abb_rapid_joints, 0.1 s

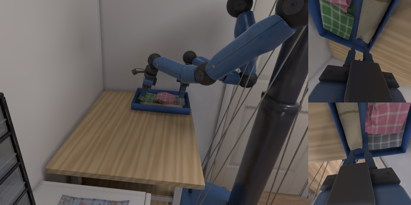R joints 18 -25 134 1 -105 -14, 281 -279 104, 8 -1 -100, -6 -100 1, 30. L joints -49 37 56 -1 -72 -131, 507 -270 106, 24 -26 -94, 3 97 -26, 27. Torso joints 788. Base. Camera 480 828 583, -3 -90 -44, -100 0 6
T_ROB_R: MoveAbsJ [18.0,-24.9,134.1,0.5,-104.7,-14.4], vmax, fine, tool0;
T_ROB_R: g_MoveTo 30.3;
T_ROB_L: MoveAbsJ [-48.9,37.2,55.8,-0.5,-72.5,-131.2], vmax, fine, tool0;
T_ROB_L: g_MoveTo 26.9;
Set_torso [787.7];
Set_base [0.0,0.0,0.0];

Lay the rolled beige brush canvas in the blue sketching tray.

T_ROB_R: MoveAbsJ [16.3,-24.6,135.7,0.7,-104.6,-14.2], vmax, fine, tool0;
T_ROB_R: g_MoveTo 37.6;
T_ROB_L: MoveAbsJ [-47.2,32.0,67.7,-0.5,-79.9,-126.7], vmax, fine, tool0;
T_ROB_L: g_MoveTo 37.7;
Set_base [-0.1,0.0,0.0];
